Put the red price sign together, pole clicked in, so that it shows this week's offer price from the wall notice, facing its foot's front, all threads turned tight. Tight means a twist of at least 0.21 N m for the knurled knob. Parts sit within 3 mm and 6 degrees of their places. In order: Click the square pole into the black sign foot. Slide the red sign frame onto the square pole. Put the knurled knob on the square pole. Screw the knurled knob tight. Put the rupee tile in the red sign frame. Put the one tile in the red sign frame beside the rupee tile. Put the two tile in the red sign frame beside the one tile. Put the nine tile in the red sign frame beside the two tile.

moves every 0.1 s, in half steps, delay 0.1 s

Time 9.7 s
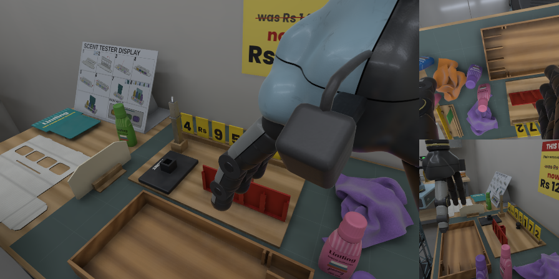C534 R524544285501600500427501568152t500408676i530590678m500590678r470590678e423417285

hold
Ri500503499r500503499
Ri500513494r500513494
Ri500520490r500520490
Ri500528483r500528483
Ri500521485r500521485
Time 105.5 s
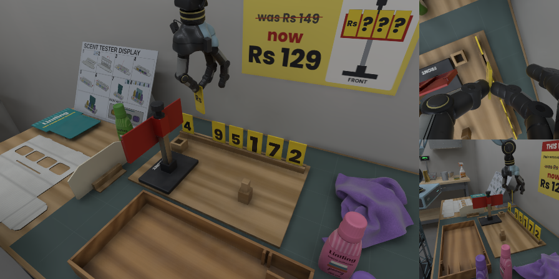C534 R490564422500599517585491553000t500489675i530563678m500511675r470563678e426426344

R468406475499562498500
R462408472498564501500
R456414467498564501500
R449424462499564498500
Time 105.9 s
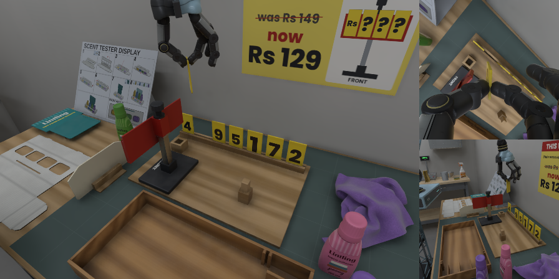C534 R483544417508598515599491508000t500489675i530563678m500511675r470563678e407416337

R445458458499562498500
R444498456497560500500
R461536470497550500500
R482554489498534501500
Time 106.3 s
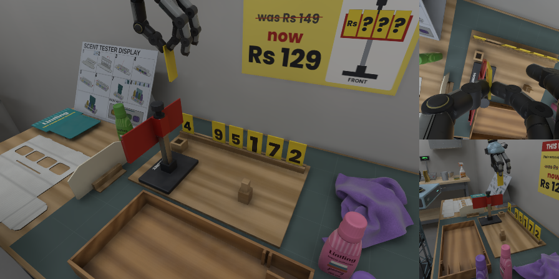C534 R471534408515598511592490463000t500489675i530563678m500511675r470563678e393411327

R496552498498518501500
R502536499
R499520498
R500514500
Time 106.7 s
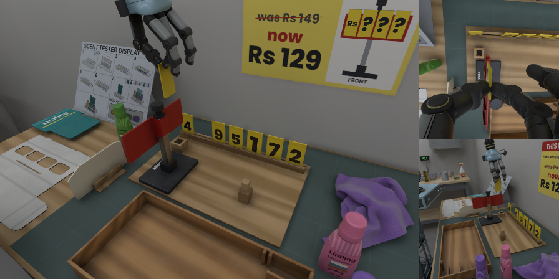C534 R469544407516599507585490448000t500489675i530563678m500511675r470563678e394412331

R501510502
hold
hold
hold
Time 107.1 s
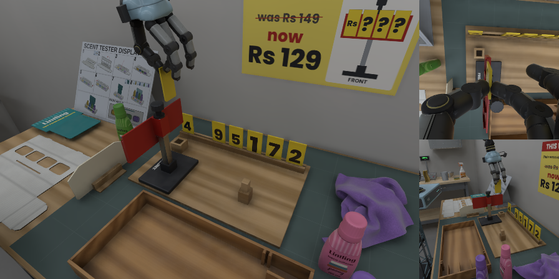C534 R469546407516599507585490448000t500489675i530563678m500511675r470563678e395412332

hold
R502502499501500502500
R505502496504500505500
R507504496504500505500
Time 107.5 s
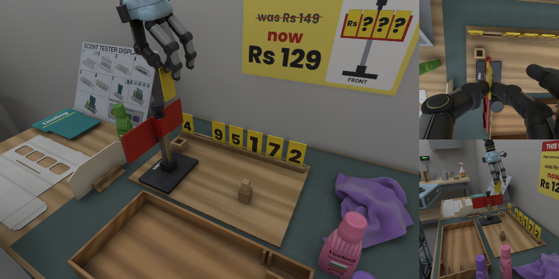C534 R469546407515599508585491448000t500489675i530563678m500511675r470563678e395412332

R506508498503500503500
R502512499
R500512500
R500510500
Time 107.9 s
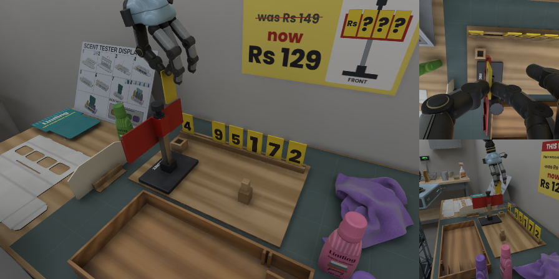C534 R470548406513599509585494448000t500489675i530563678m500511675r470563678e396412332

R502510499
R503512497
R503512497
R500512497
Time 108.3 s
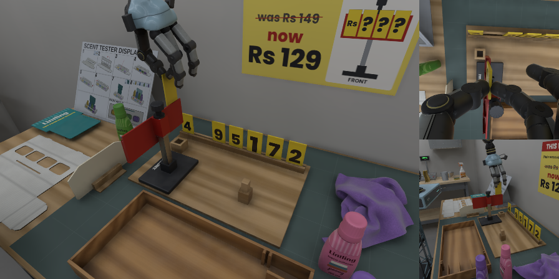C534 R471551406513599510585494448000t500489675i530563678m500511675r470563678e397413333

R499512498
R500510500
R501510502
R500510500
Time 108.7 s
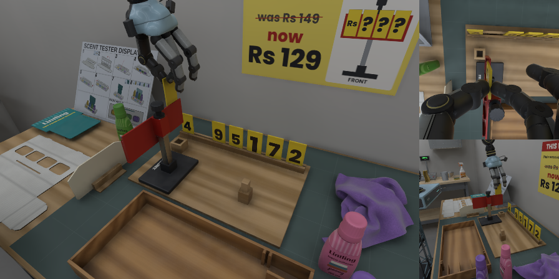C534 R471553406513599510585494448000t500489675i530563678m500511675r470563678e398413334

R500508500
hold
R500500500
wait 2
R500520500500502500500
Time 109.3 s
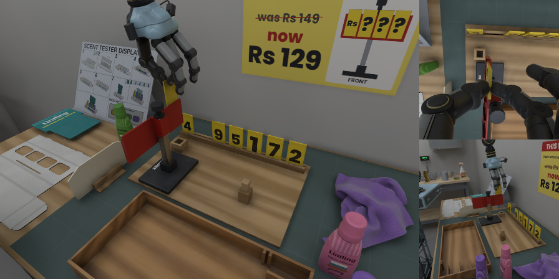C534 R471555406513599510585494448000t500489675i530563678m500511675r470563678e399414335

R500540500
R500548500e525512520
R500544500
R499534498
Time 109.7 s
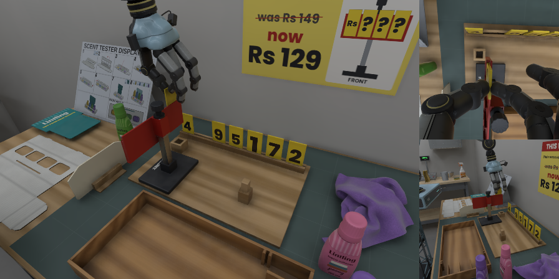C534 R471561406513599509585494447000t500489675i530563678m500511675r470563678e402415339

R498526501
R500516500
R500510500
R500506500
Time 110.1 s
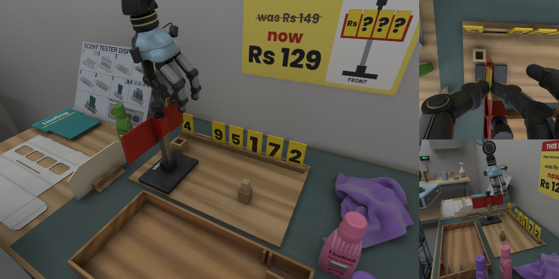C534 R471567406513599509585494447000t500489675i530563678m500511675r470563678e405417342

hold
hold
Rt500490500m500505499
Rt500492499
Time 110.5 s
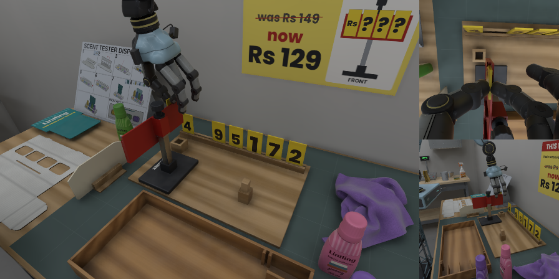C534 R471568406513599509585494447000t500489675i530563678m500511675r470563678e405417342

Rt500494498
Rt500490500m500507501
Rt500493502m500506503
Rt500496502m500504502
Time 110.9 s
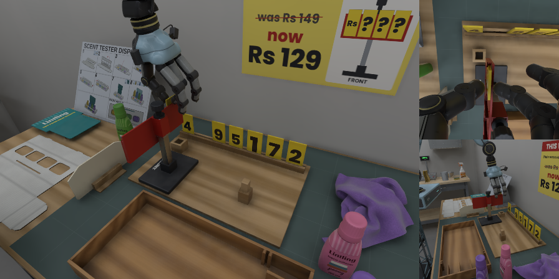C534 R471568406513599509585494447015t500479674i530563678m500518675r470563678e405417342

Rm500501502
hold
Rm500500501
Rm500500501
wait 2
R500482500
R500462500500498500500
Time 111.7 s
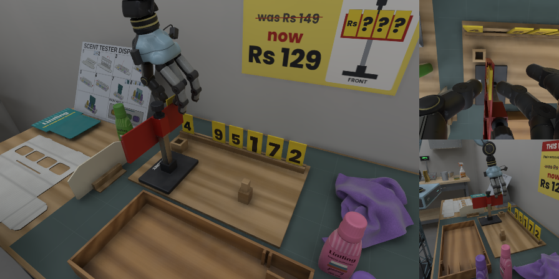C534 R471568406513599509585494447020t500477676i530563678m500521678r470563678e405417342

R504442499500492500500
R514436498498482501500
R543462498497466503500
R570498495494452502500
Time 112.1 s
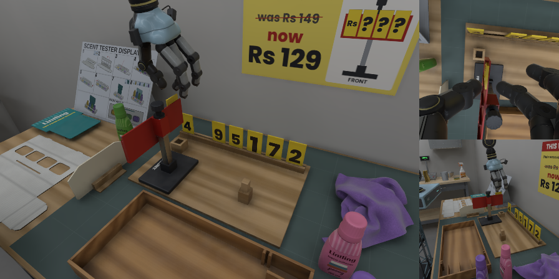C534 R473556406512599510589494456020t500477676i530563678m500521678r470563678e402415336

R587528497494440502500
R591540495494434500500
R590548494494432500500
R590554494494432500500
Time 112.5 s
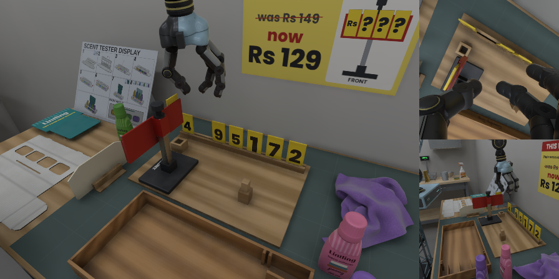C534 R491562405507599509600493499020t500477676i530563678m500521678r470563678e416420339

R588556495495432497500
R585556495496430495500
R583558495496430495500
R585562495498432494500
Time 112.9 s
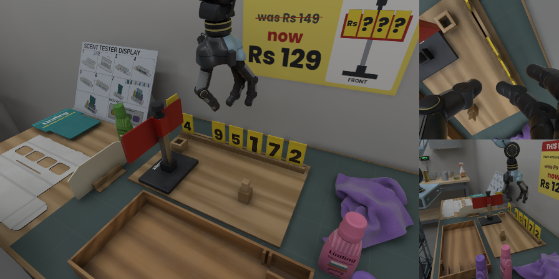C534 R509574404504600507587493549020t500477676i530563678m500521678r470563678e435430342

R575554496498440494500
R560542496498452494500
R543532498500464494500
R530524498502472496500
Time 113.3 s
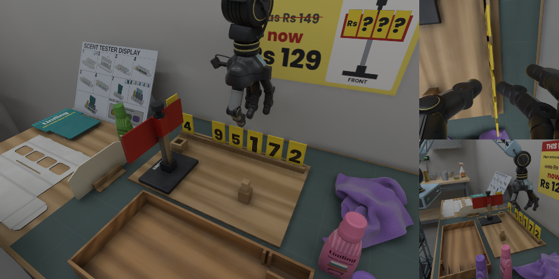C534 R524584403504600506560493580020t500477676i530563678m500521678r470563678e451441341

R519514497500482497500
hold
hold
R498498501
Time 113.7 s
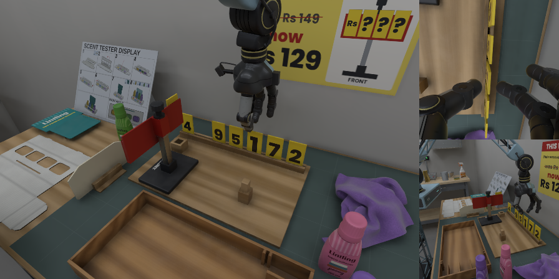C534 R527587402505600507551492586020t500477676i530563678m500521678r470563678e456445340

hold
R501508502
R500522503
R500532503
